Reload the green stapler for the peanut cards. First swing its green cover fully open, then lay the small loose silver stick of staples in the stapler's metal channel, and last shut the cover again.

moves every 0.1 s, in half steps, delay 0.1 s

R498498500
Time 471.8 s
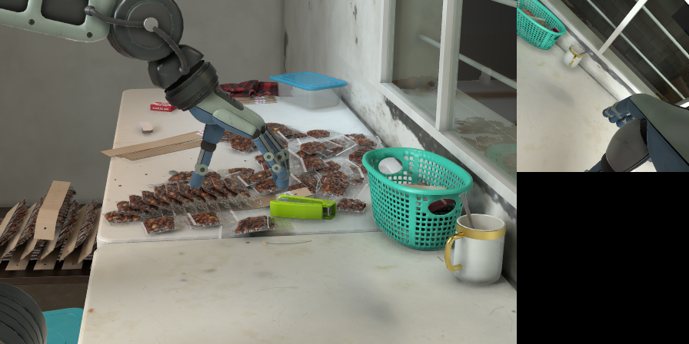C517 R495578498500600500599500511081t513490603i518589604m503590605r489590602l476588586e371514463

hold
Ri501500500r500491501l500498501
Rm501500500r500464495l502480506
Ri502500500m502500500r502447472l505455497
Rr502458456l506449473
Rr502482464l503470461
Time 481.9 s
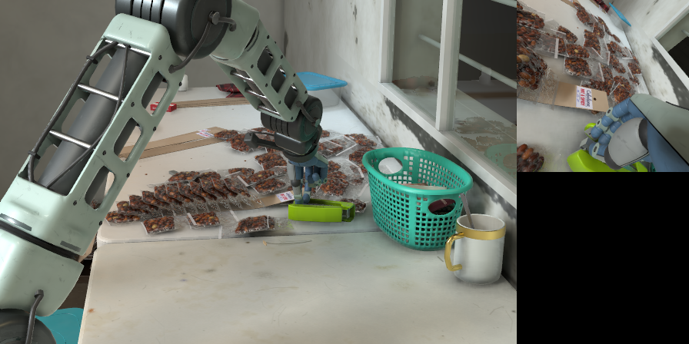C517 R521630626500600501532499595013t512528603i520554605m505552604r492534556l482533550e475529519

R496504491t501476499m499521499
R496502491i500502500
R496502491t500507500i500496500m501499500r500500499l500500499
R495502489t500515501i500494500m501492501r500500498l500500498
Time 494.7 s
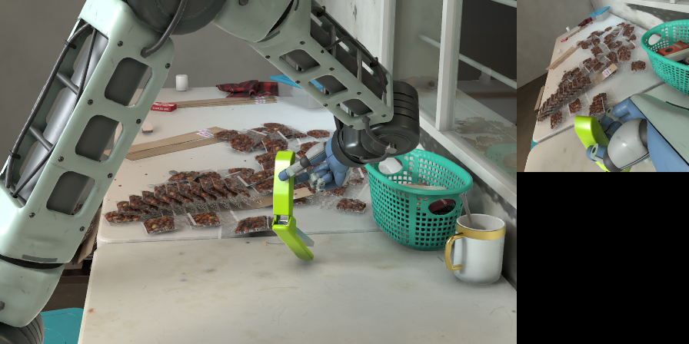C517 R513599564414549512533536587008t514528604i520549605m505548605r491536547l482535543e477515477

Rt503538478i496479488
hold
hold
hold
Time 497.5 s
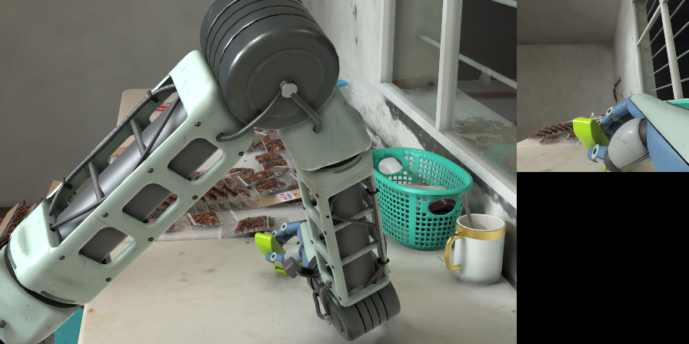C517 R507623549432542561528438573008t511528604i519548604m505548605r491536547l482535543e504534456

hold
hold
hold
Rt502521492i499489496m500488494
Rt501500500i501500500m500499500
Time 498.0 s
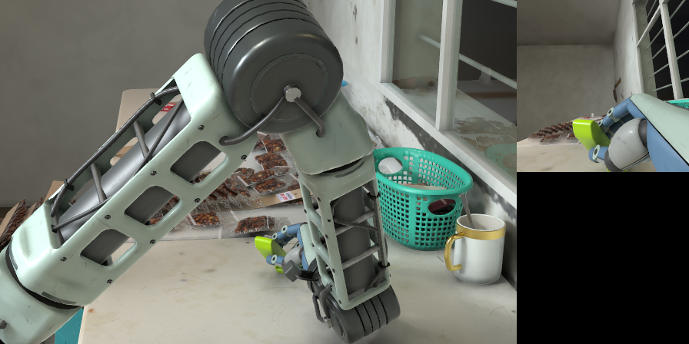C517 R507624549432542561528438573008t510528604i518548604m505549605r491536547l482535543e504534456

Rt500499500i500501500m499501500
Rt500498500i500503500m499502500
Rt500497500i499504500m499503500
Rt500493499i500509500m500509499r500500501l500500501
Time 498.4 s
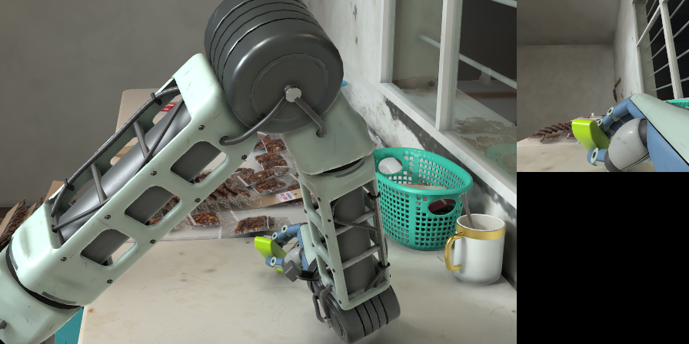C517 R507624549432542561528438574014t511525604i518551605m505551606r491536547l482535543e504534456

Rt501486500i501517501m500518499r500498503l500499504
Rt501484500i501518501m500520499r500498505
Ri501511501m500512500r500499503l500499502
Rt501494500i501504500m500504500l501498503
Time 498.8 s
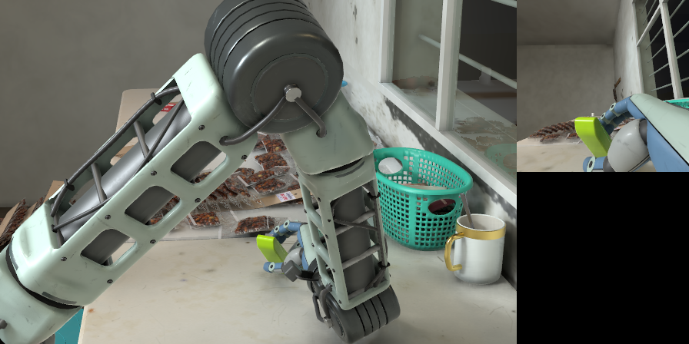C517 R507624549432542561528438574047t512510604i519569606m505571605r491534551l482534546e504534456

Rr500500502l501499503
Ri500501499
hold
Ri500501500r500500502l500500501
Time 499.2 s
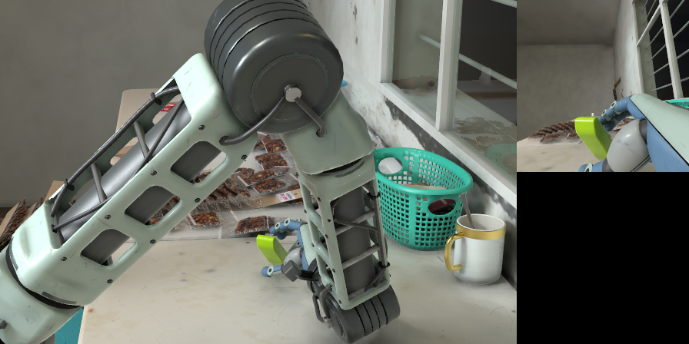C517 R507624549432542561528438574053t512506604i520572605m505572605r492534554l482532549e504534456

hold
hold
Rr500500501
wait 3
R501498498
R509496494
R521492485
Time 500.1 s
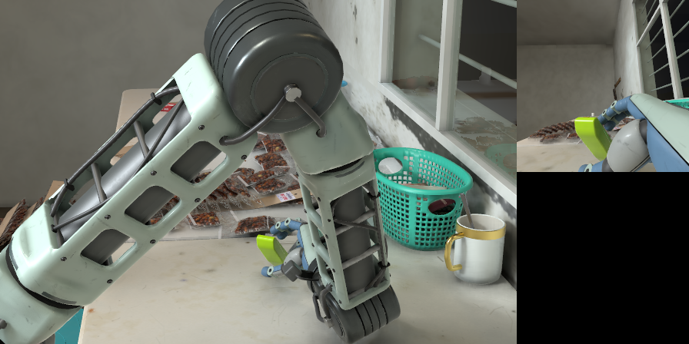C517 R508624549432542561528438574053t512506604i520572605m505572605r492534555l482532550e504534456

R532486478500500498500
R534470477499500496500
R528448481496498493500
R520426489495498489500
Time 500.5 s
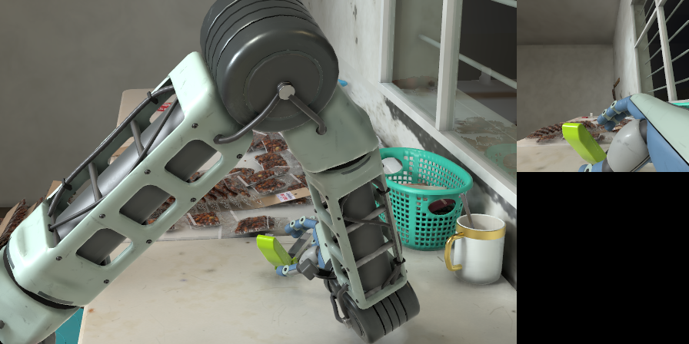C517 R515619544433544560526438574053t512506604i520572605m505572605r492534555l482532550e500530454

R508410498495498487500
R496410516492498483500
R483424541491496482500
R470440571491496480500
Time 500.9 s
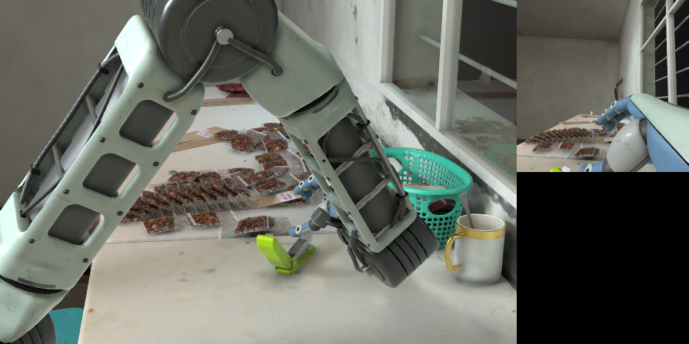C517 R516602546437554556518440578053t512506604i520572605m505572605r492534555l482532550e483518458

R457456599490496478500
R447468618490496476500
R443476627488496476500
R443478629488498476500
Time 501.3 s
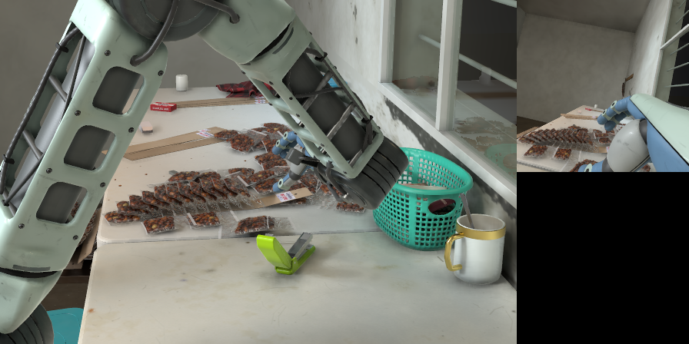C517 R507594568446568549505444583053t512506604i520572605m505572605r492534555l482532550e474513468

R443480627489498474500
R443486627490496476500
R443494627490496478500
R445504621490498478500
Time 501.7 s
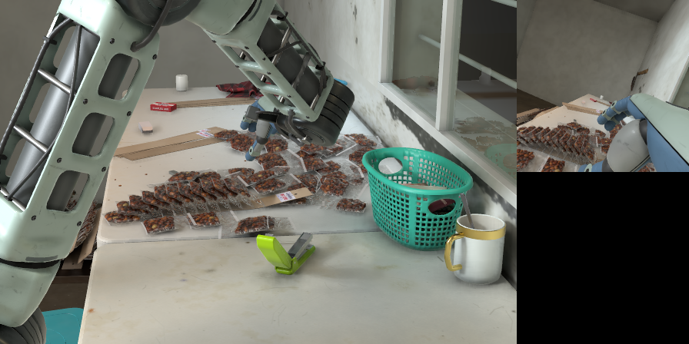C517 R495591595458581541493452587053t512506604i520572605m505572605r492534555l482532550e472513480

R446512616491498480500
R451522611493498481500
R451530609494498483500
R452538605494498485500
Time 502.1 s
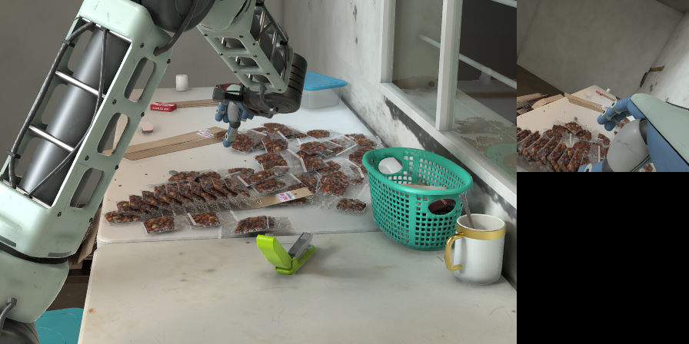C517 R485595621470589535485459590053t512506604i520572605m505572605r492534555l482532550e475518496

R454546604494498485500
R454552604494498485500
R454554604494498485500
R454552604494498485500
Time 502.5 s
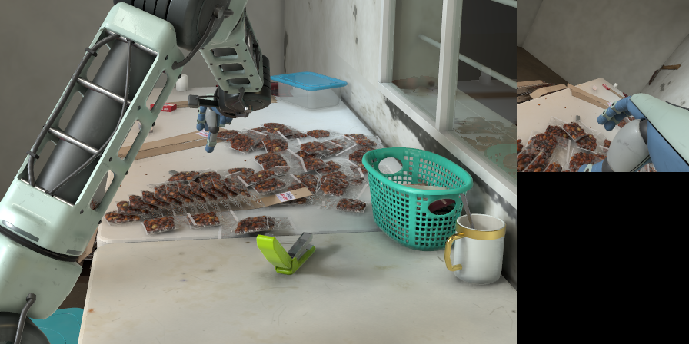C517 R475606643479593530479466591053t512506604i520572605m505572605r492534555l482532550e475528517

R452554605494498485500
R455552600495498487500e447550604
R456552597495500487500
R462540581495500487500
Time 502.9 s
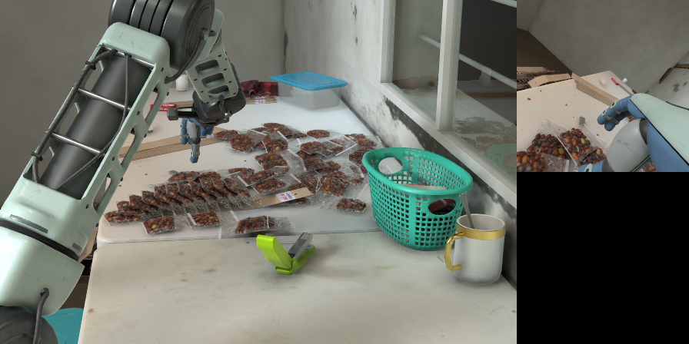C517 R465618666488596525474472593053t512506604i520572605m505572605r492534555l482532550e464539539

R473528556498498490500
R485512531
R494504510
hold
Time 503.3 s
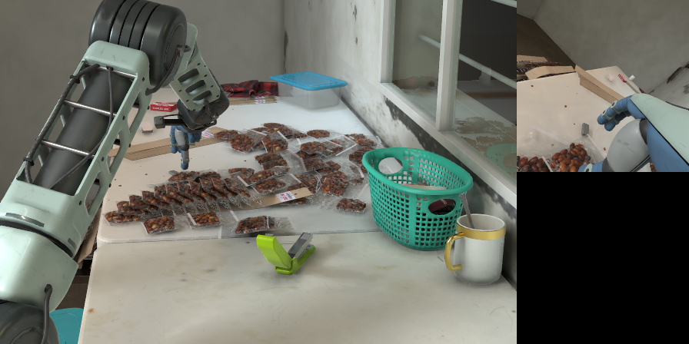C517 R461624677493597523472476593053t512506604i520572605m505572605r492534555l482532550e459545547

hold
R500496498
Rt504502501i500503500
Rt526517499i501513498m500509501r500499506l500500501
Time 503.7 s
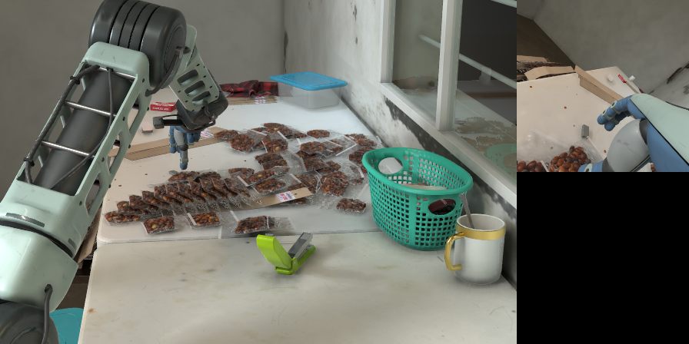C517 R461624677493597523472475593053t513507604i520573605m505572605r492534555l482532550e459545547

Rt543537489i502533489m500525499r499506527l500500512
Rt541554473i502540481m499543490r495540544l494519534
Rt515560463i501531480m499543482r494577527l485555530
Rt491547468m499529482r495576500l484567508
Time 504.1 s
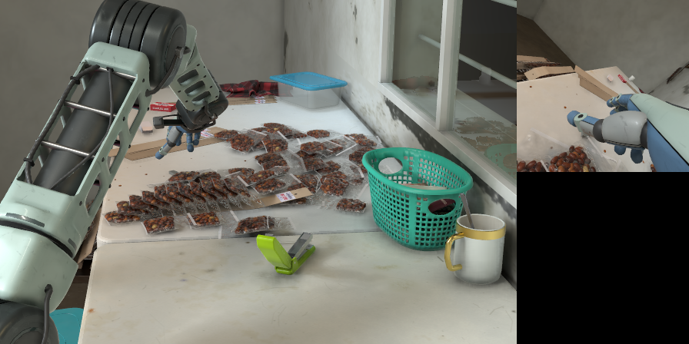C517 R461624677493597523472475593042t564561580i522614589m504615597r488573602l476553585e459545547

Ri500506494m499511491r498545484l487549488
Rt491508496i501501499m500501499
Rt496498504i501493506m500482512r501496503l498503496
Rt494491511i502486512m500434514r503455515l503481511
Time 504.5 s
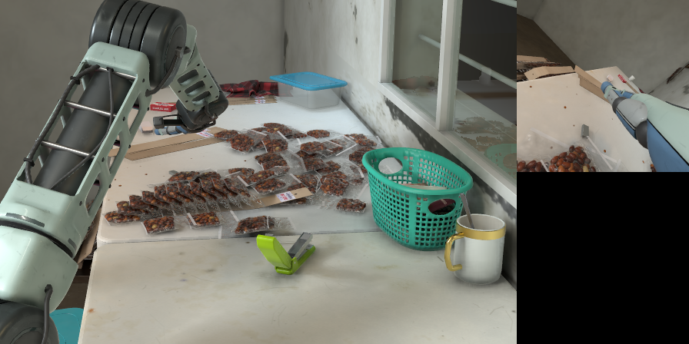C517 R461624677493597523472475593022t549585565i523617585m504621592r486616588l464601574e460545547

Rt487486513i502482513m501413481r505420493l512445508
Rt482485511i501481512m501434451r505428459l517434479
Rt485490505r502463452l512455463
Rt491494502i500492504r501493472l507486468
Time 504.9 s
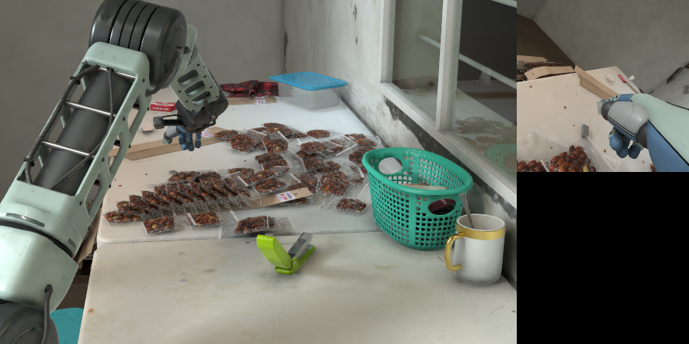C517 R461624677493597523472475593000t530569579i524595600m505533559r491531561l480531562e460545547

Rt497497500m500500494l502500485
Rt500498500r500501495l501501494
R500502498r500501496
R502510500
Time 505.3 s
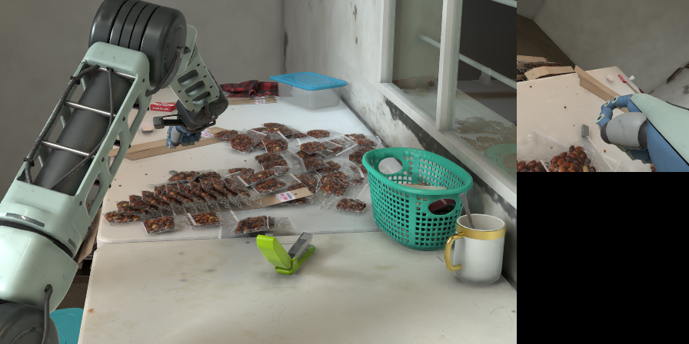C517 R461624677493597523472475593000t528566579i524592602m505533554r492531550l482532546e460545547

R505524503500502498500l500500499
R508538506
R507544504
R504544501
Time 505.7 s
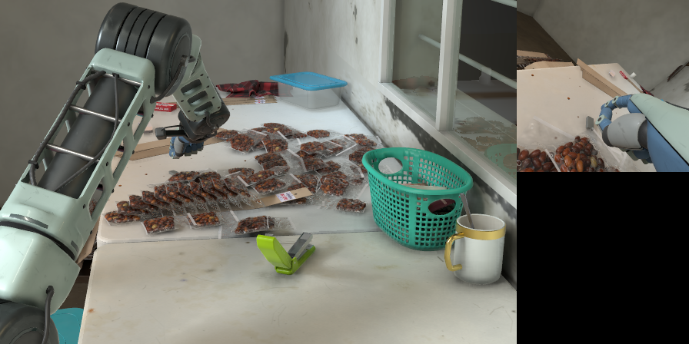C517 R463632678493597523473476593000t528566580i524592602m505533554r492531550l482532546e462549550

R500534500
R498524499
R500516498
R498508499
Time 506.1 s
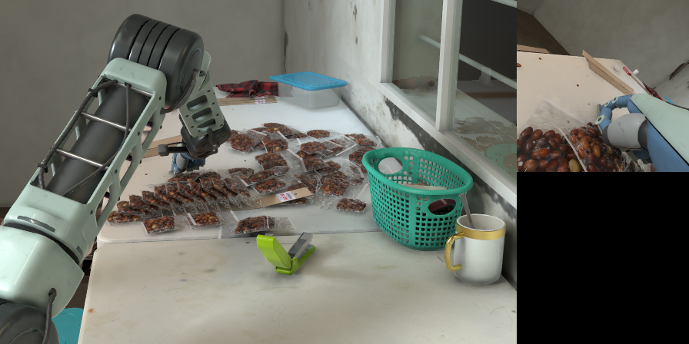C517 R463639678494597523473476593000t528566580i525593602m505533554r492531550l482532546e465552551

R498504499
hold
R500502498i499498501
Ri499497501
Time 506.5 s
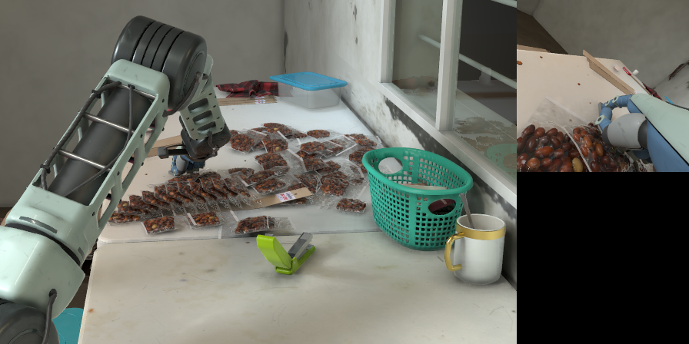C517 R463639678493597524473475593000t528566580i525594601m505533554r492531550l482532546e466553551

hold
R497502497498502500500i499496502
R493502496498504500500
R486502493500508498500
R475504492500514498500i500495502
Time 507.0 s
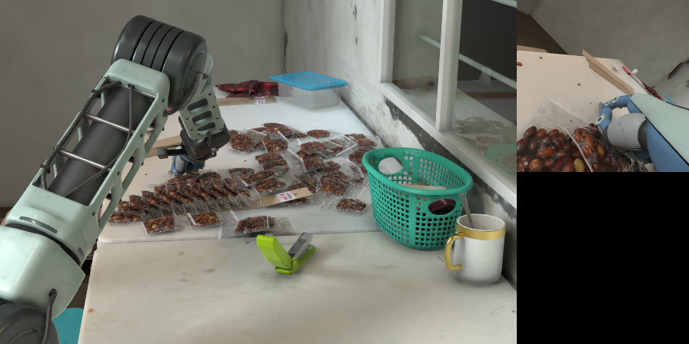C517 R462639678493597524475475594000t528566580i524594601m505533554r492531550l482532546e465552551

R467504490498518500500
R464502488498520500500
R466502488498520499500
R468502489498518499500
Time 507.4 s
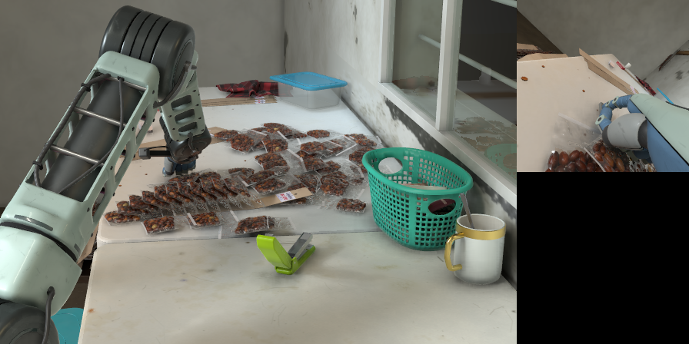C517 R456639676496597525488475596000t528566580i524595601m505533554r492531550l482532546e459547550

R473504492498516499500i500494502
R482504492498512499500
R486502495i500493502
Ri500492503
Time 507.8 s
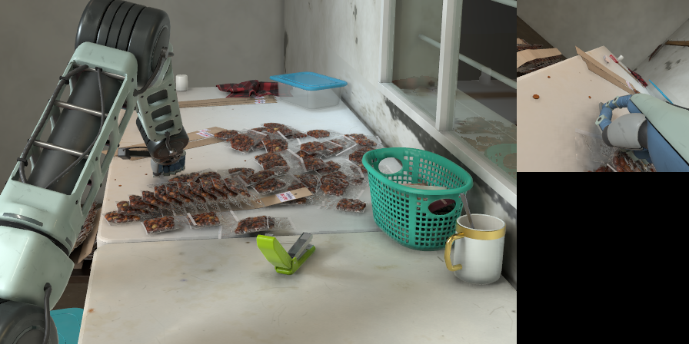C517 R451639675499597525498475597000t528566580i524594601m505533554r492531550l482532546e453544550

hold
R497504497
Ri500493502
hold
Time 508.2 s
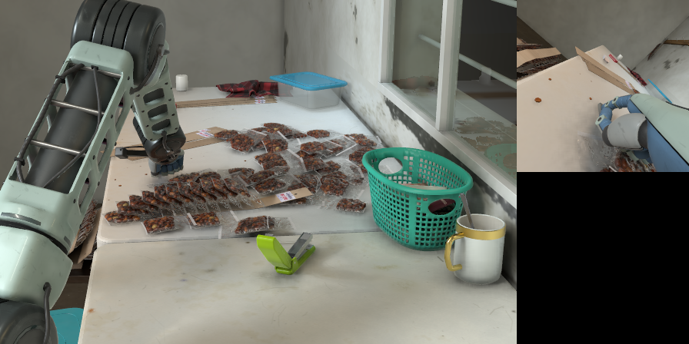C517 R451639675499597525498475597000t528566580i524593602m505533554r492531550l482532546e452544550

R497504497i500493502
R497500497
R497492497
R497480497i500493502
R497470505494494499500
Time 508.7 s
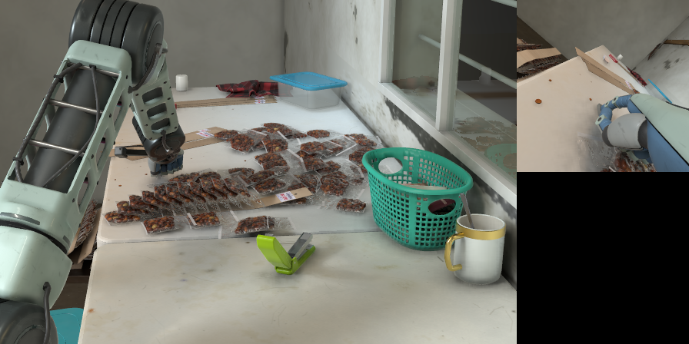C517 R451638675499597525498475597000t528566580i524589603m505533554r492531550l482532546e450543549

R495460522489484497500i500501500
R489464540480472495500i500505499e420530542
R487476557472462495500i500506498e444572565
R485488555472462495500e478590567
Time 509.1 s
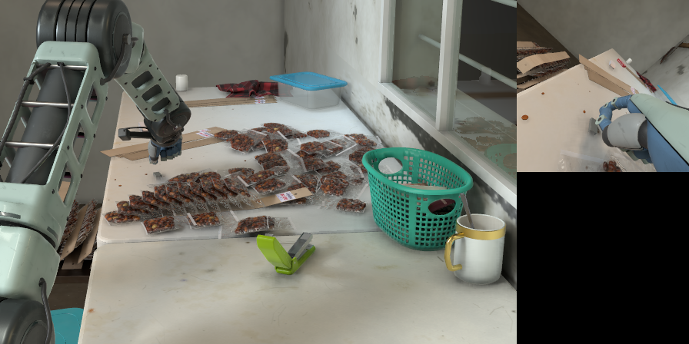C517 R449631681498599513482487597000t528566580i524589603m505533554r492531550l482532546e436550558

R493496537480472495500e498578552
R495494520489484499500
hold
R500496500500498500500
